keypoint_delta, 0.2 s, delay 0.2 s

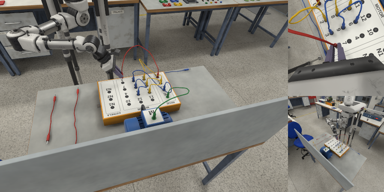R -99 622 715, 55 83 4, 8 0 -100, 11. Base. Camera 746, 4 74 67, 100 -5 0

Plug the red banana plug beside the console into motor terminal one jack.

R501510502502499488500499510 B500500500
